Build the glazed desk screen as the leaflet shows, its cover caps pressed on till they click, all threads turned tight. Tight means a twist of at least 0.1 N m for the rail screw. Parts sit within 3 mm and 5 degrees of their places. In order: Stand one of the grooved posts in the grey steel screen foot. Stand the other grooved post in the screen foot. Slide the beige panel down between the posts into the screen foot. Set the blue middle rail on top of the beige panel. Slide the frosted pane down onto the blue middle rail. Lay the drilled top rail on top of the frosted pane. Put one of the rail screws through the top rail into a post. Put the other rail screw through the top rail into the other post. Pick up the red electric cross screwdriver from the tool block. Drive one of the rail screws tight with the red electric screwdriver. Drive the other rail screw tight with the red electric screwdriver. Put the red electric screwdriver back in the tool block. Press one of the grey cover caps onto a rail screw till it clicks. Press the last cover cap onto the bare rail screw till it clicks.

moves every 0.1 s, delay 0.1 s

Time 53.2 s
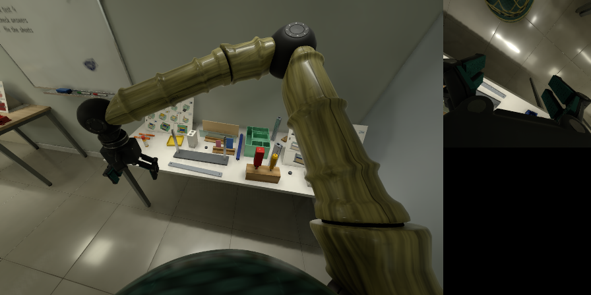C541 R425600331500600500401500487112e538514357

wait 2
Re499498501
R500501500e498496502
Re497493502
Re497492503
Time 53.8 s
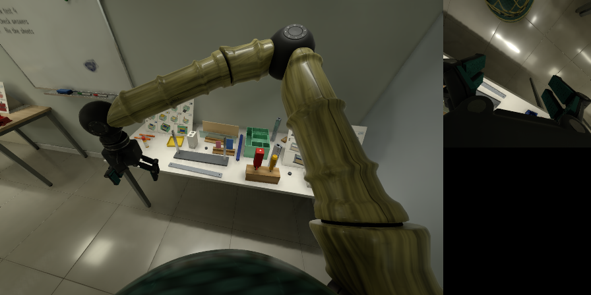C541 R425602331500600500401500487112e538515358

Re496491503
Re496490504
Re495489504
R499500499e495488504
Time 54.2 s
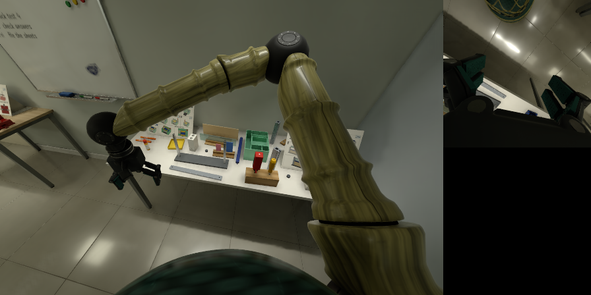C541 R425610331500600500401500487112e536519359

R500500499e495489503
Re496490503
Re497491503
R500499500e497492503
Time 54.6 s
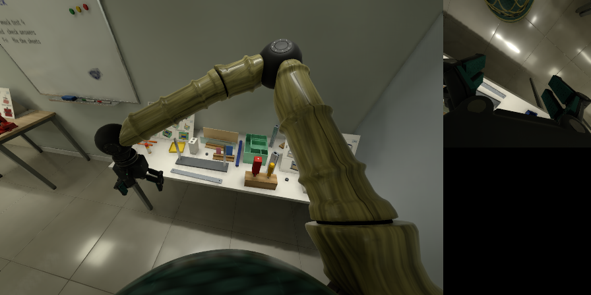C541 R425617331500600500401500487112e534521361

Re497493502
R499499499
hold
R500499500
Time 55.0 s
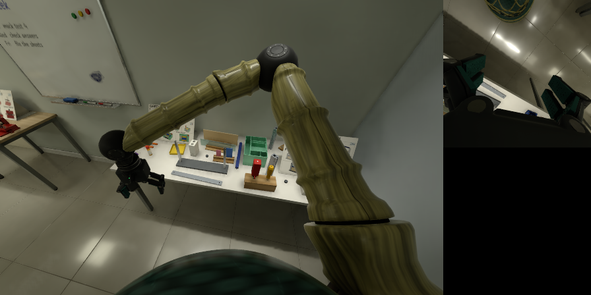C541 R424622331500600500401501487112e533524362

hold
hold
hold
B500500494
B500500480
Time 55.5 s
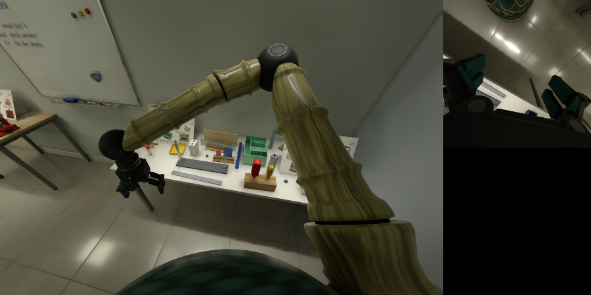C541 R424622331500600500401500487112e533524362

B500500463
R502499500 B500500449
R502499500 B500500442
R501500500 B500500442
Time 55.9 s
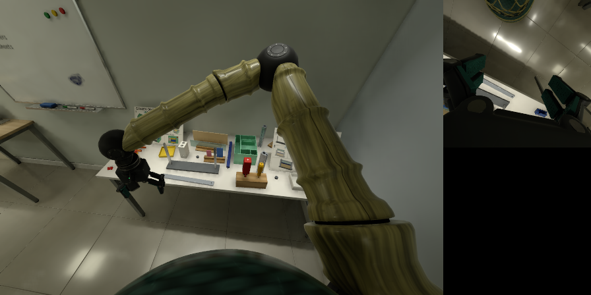C541 R425622331501600500401501487112e533523361

B500500450
B500500466
B501500484
R498500499 B507500493
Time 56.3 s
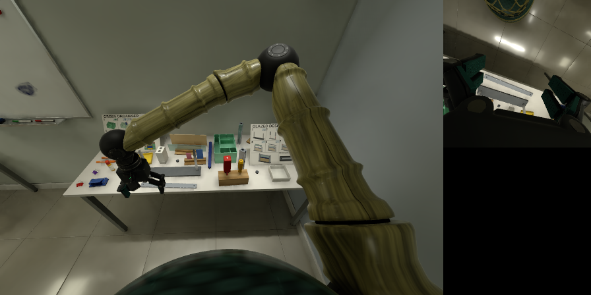C541 R425622331500600500401500487112e534524361

B518500492
B530500486
R500501504 B541499480
B550499475
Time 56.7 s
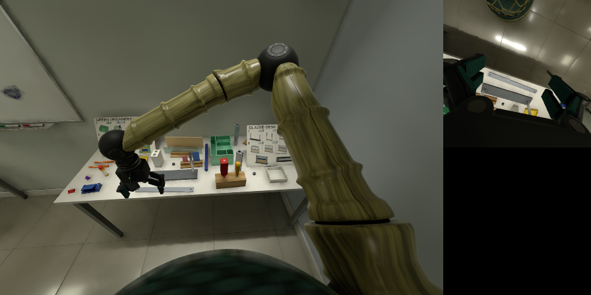C541 R425622331500600501401501487112e534524364

R500500501 B556499474
R500500500 B559499472
B559498471
B555499472
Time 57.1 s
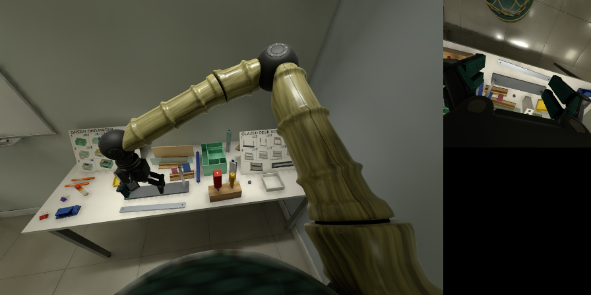C541 R425622331500600500401500487112e533523362

B549499477
B540499481
R499499498 B528499487
B515500494
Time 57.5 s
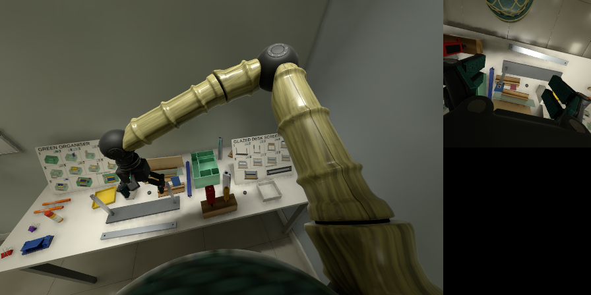C541 R425622331500600500401500487112e533524361

hold
hold
hold
hold
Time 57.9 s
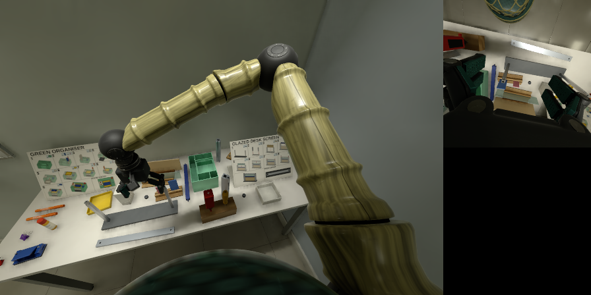C541 R424622331500600500401500487112e533524362

hold
hold
R501500501
R506501510500501500500
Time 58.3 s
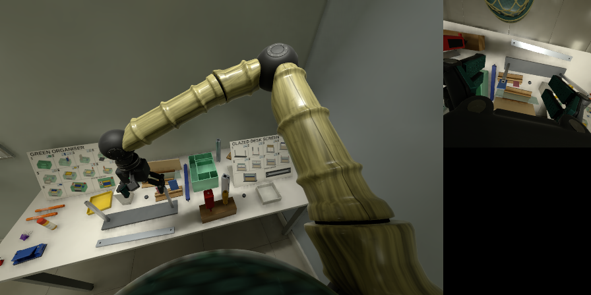C541 R424622331500600500401500487112e533524362

R513503521
R520504533500502500500
R524505541500503500460
R526506545500504500460
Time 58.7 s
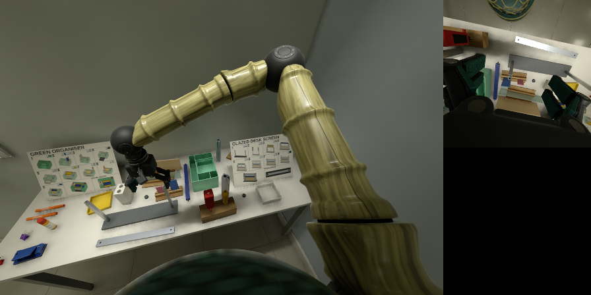C541 R429623339500600500401500489112e540525363

R527506545500503500460
R528506546501503499471
R528506546501503499500
R527506546500503500500
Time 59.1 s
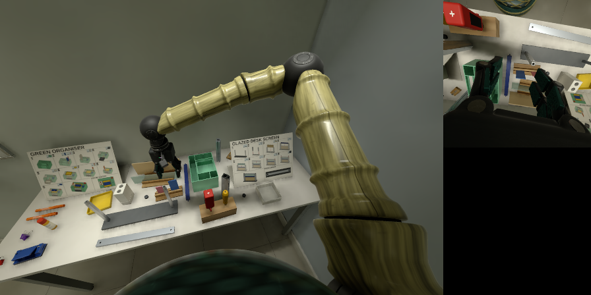C541 R441625359500600500400500494063e554529365

R527507546500504500500
R527506546501504500500
R527506545501503499500
R527506546500503499500
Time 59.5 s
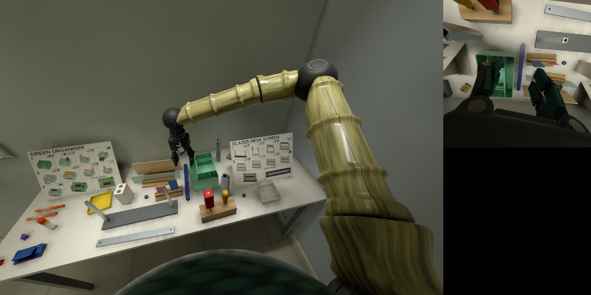C541 R453628379500600500400500499062e566533365

R527506546500503500500
R528506546501503500500
R528506546501503500500
R527506546501504500500
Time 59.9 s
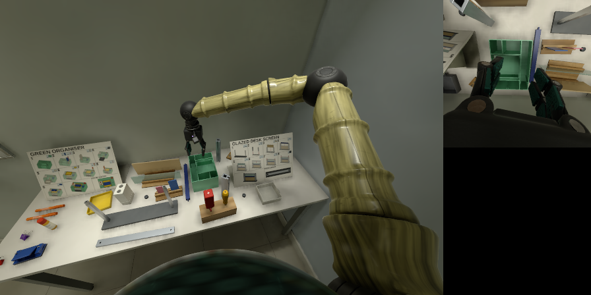C541 R465631399500600499400500503062e575538365

R527506546501504499500
R527506546501503499500
R526507546501503500500
R527508545500503500500
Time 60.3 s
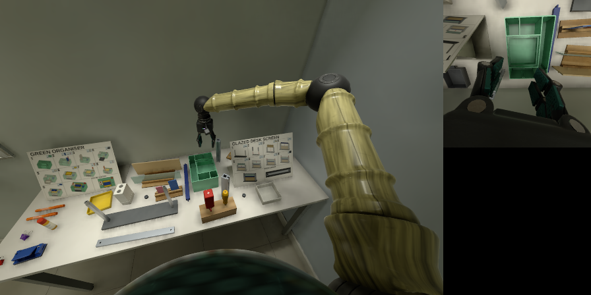C541 R477633419501600500400501508062e579543366

R527509545500503500500
R525511542501503500500
R522513537501503499500
R515512527501502499500
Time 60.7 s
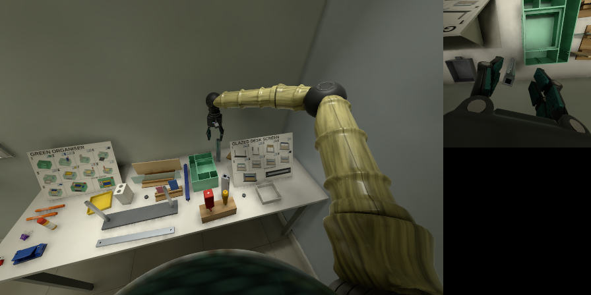C541 R489637438500600499401500513062e580549367

R508511516
R503507507
hold
R499499500501501500500
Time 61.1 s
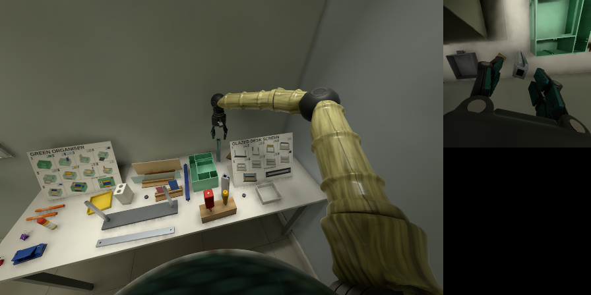C541 R494642446501600499401501514062e579553368

R499500499
hold
hold
R500499500
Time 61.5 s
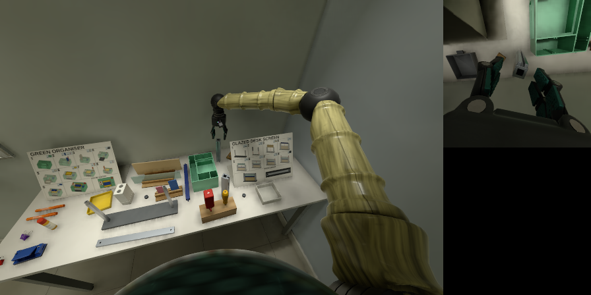C541 R494642446501600500401501515062e579553368

hold
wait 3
R497511502500501501484
R494522503500503501500
R494528503
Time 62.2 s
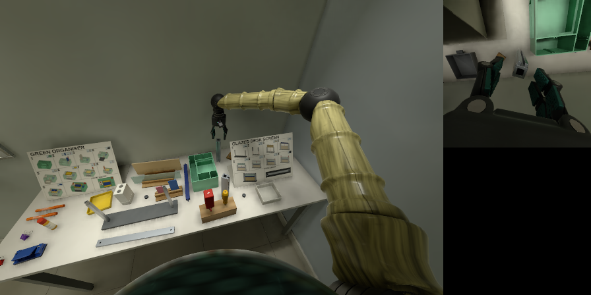C541 R493643447500600500401500516059e578554369

R496526502
R499521500
R500516499
R500508500
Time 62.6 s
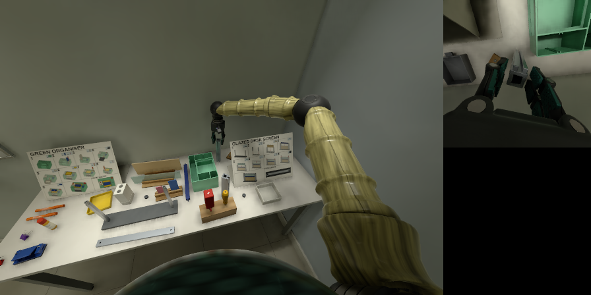C541 R492654447500600500402500518046e576560370

R500503500
hold
hold
R500500499500501500500
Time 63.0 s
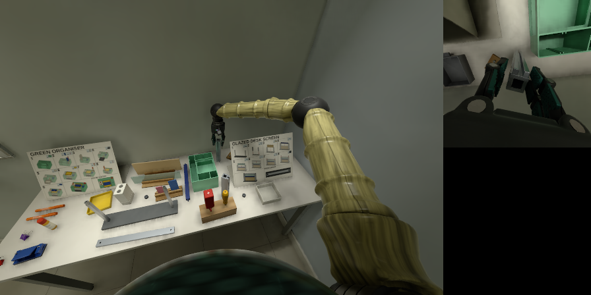C541 R492657448500600500402500518046e575562370

R499500500
hold
R500499500500500500460
R500499499500500500460
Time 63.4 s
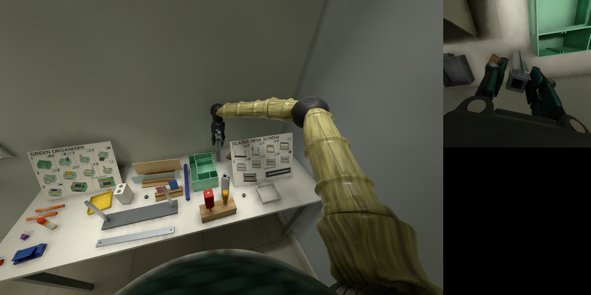C541 R492657448500600500402500519046e575562370

R500500499500500500460
R500500500500500500471
hold
hold
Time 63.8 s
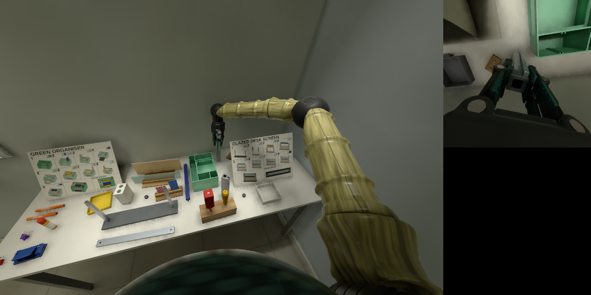C541 R492657448500600500402500519030e576562370

hold
hold
R500488500
R500474500
R499458500
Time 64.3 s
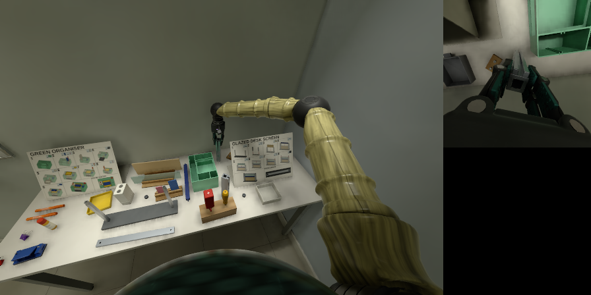C541 R492654447500600500402500519030e576561370

R499449498
R497444496500501500500
R495445492500502500500
R490446485500505500500
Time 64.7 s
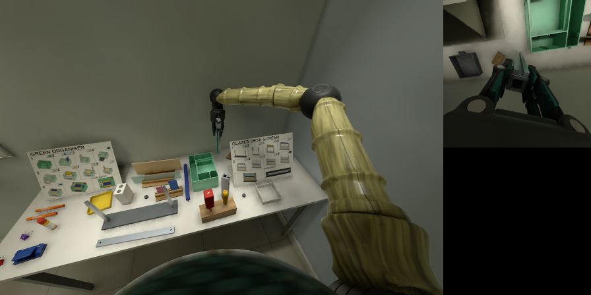C541 R491632446500600500402500520030e578550368

R485449479500507500500
R480456471500510500500
R476463465499512500500
R473470460499514500500
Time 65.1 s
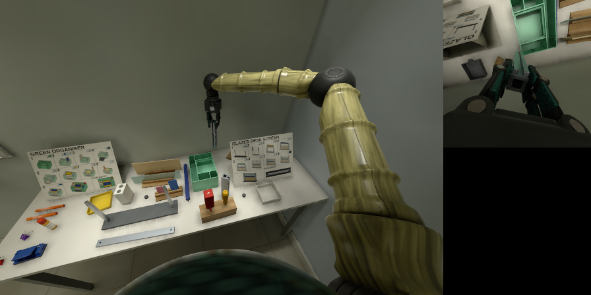C541 R484612436499600501405499532030e579538365

R471476457500515500500
R469482455500515500500
R468487454499516500500
R468490453499516500500
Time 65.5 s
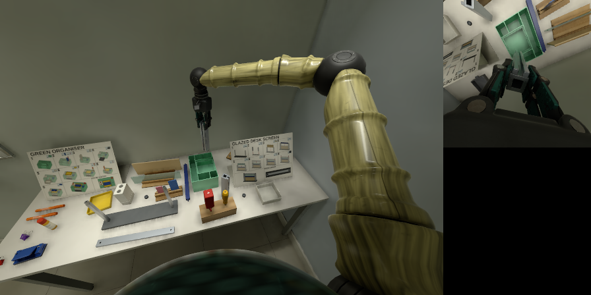C541 R472603418500600501414499552030e577527361

R468491453499516500500
R468491452499516500500e481478493
R468491453499516500500e480477492
R468491453500517500500
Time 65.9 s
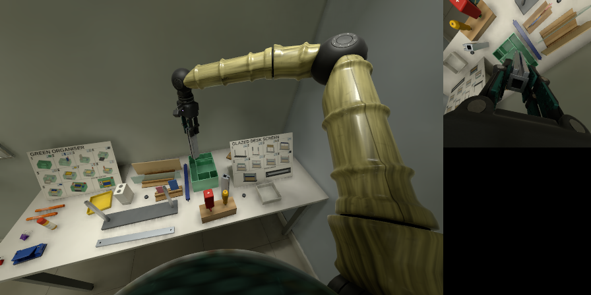C541 R459599398500600500429500571030e570518359

R468492453500517500500
R468492452500516501500
R468493452499516501500
R469494453499516500500
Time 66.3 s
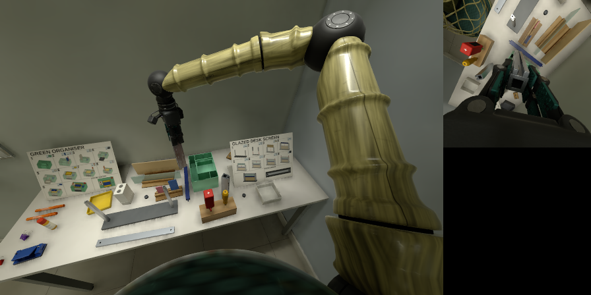C541 R445596378500600501449499586030e560509355

R468497453499516500500
R470501456500515500500
R473505460500514500500
R482510472500510501500
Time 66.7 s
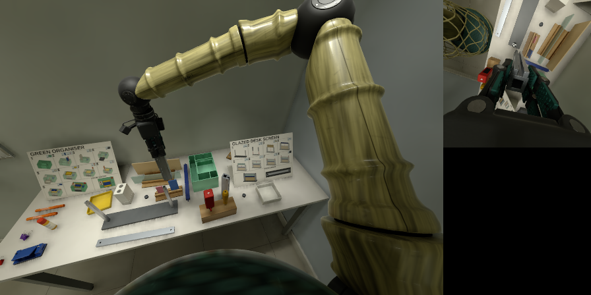C541 R432596359500600500470500595030e547501351

R490512485500505501500e486497497
R496509495e493499499
R499503499499501500500
hold
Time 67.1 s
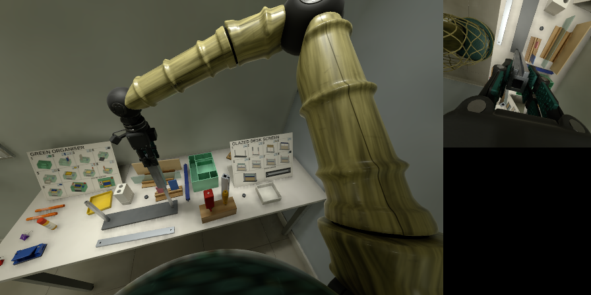C541 R428601353499600500477500597030e540499349

R500499499
hold
hold
hold
R499504500501500500500
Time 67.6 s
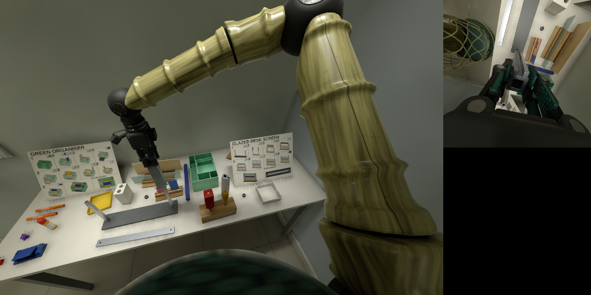C541 R428601352499600500478500597030e540499349

R499509500
R499511500
R500509500
hold
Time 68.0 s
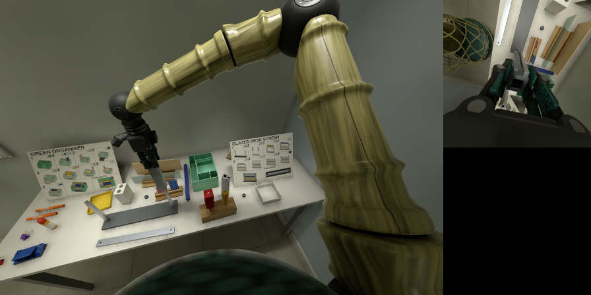C541 R428604353500600501478499597030e539500349

hold
hold
hold
hold
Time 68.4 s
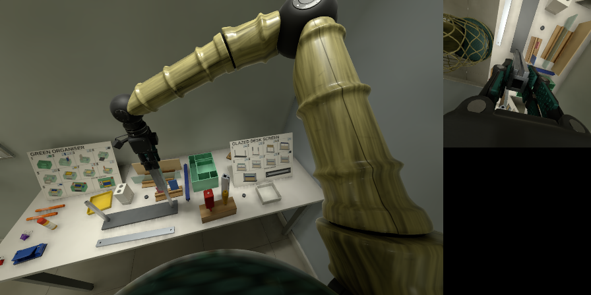C541 R428605353500600501478499597030e539501350

hold
R499499500
hold
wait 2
R501511500
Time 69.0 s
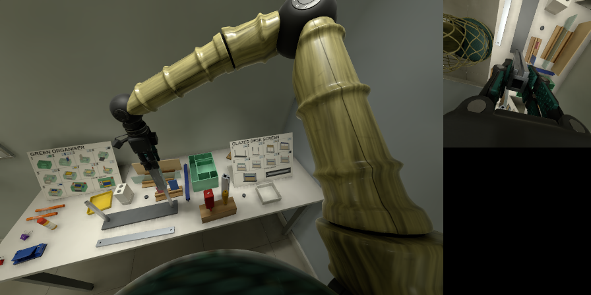C541 R427605353500600501478499597030e538501350

R500525500
R499538500
R499545500
R500550499
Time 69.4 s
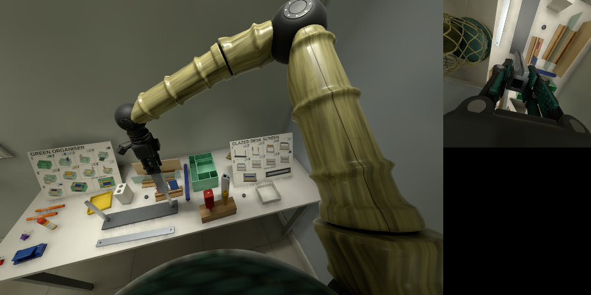C541 R427615353500600501478499598030e536505352

R500551499e482521509
R500551500e481521508
R500549499
R500541499
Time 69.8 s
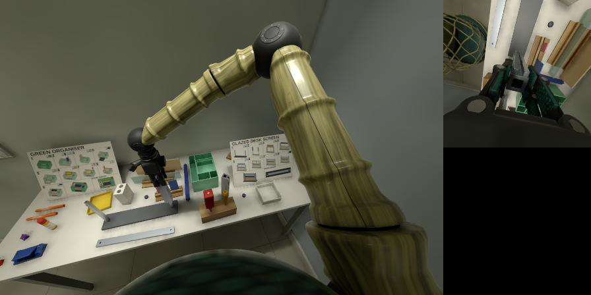C541 R428637353500600501478499598030e528515356

R499532499
R499520499
R499512499
R499505500
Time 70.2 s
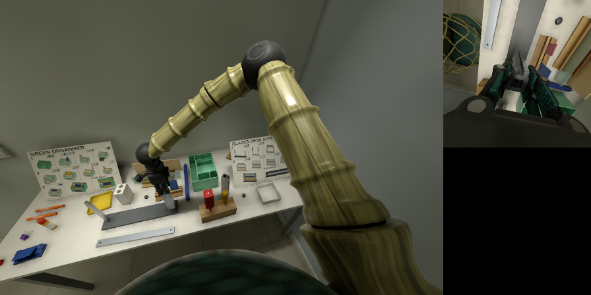C541 R428652353500600501478499598030e523522359

hold
hold
R499501500500500499516
hold
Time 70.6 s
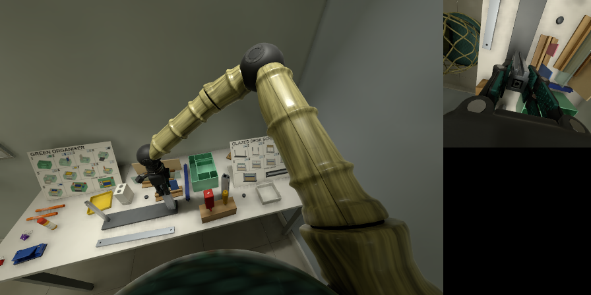C541 R428653353500600501478499598030e523523359

hold
hold
hold
R500499499
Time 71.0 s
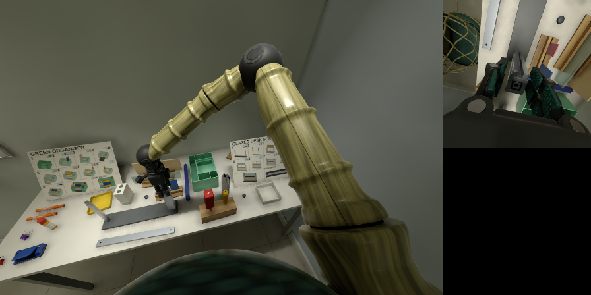C541 R428654353500600501478499598046e523523359

hold
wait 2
R500487500
R502475501
R512466503500503500500
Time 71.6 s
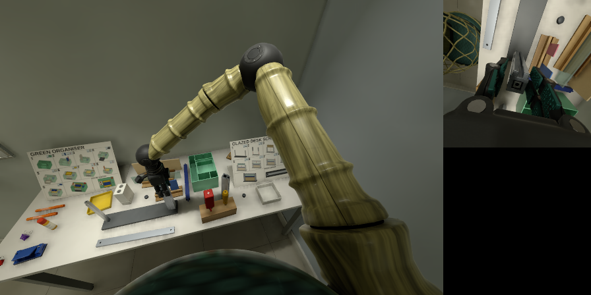C541 R428652353500600501478499598046e523522359

R525466506500506500516
R538472510500510500500e540474493
R547480513500512500500e544477493
R551487513500513500500e546482493
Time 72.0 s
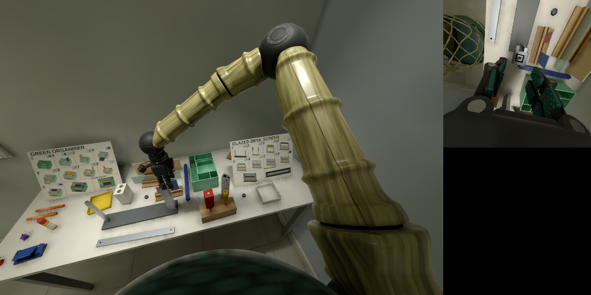C541 R437638356500600501486499599058e536512357

R552492514500514500500e547486493
R553495514499514500500e546489493
R553497514499514499500e545490492
R553499513500514499500
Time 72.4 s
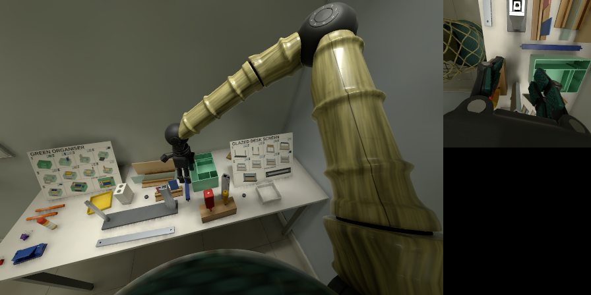C541 R459634361499600501506499600062e556505353

R553500514500514499500
R552501514500513499500
R552504514500513499500
R548508513500513499500
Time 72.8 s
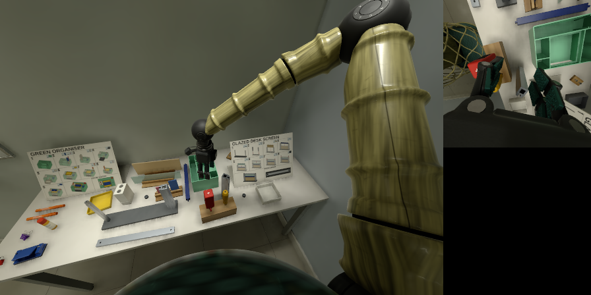C541 R482634367500600501527499596062e576503349

R542512510500511499500
R529514507500507499500
R515514505500504500500
R505509502
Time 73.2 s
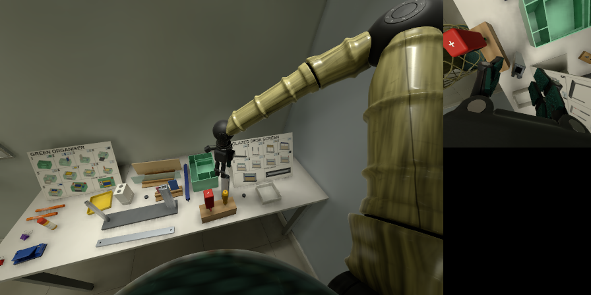C541 R500638371500600501541500591062e589505346

hold
hold
hold
hold
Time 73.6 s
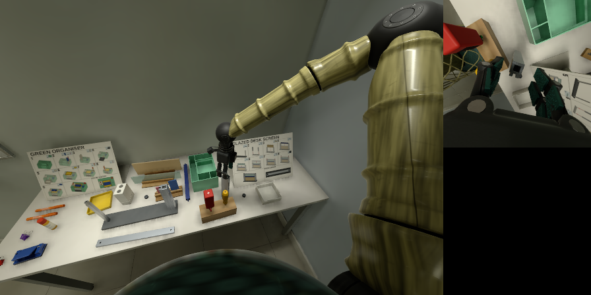C541 R502641372500600501543500590062e590506347

hold
R500500500
hold
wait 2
R499508500500502500484
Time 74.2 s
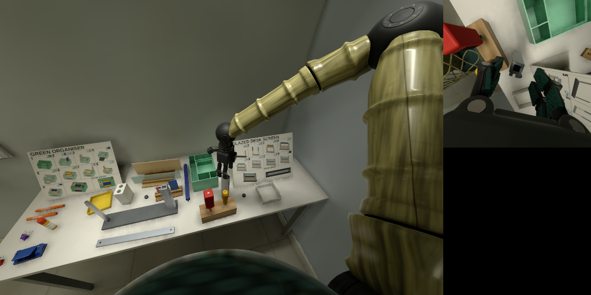C541 R502641372500600501543499590062e590506347

R499517500500503499500
R499523500500503500500
R500524500500502500500e488508509
R501523499
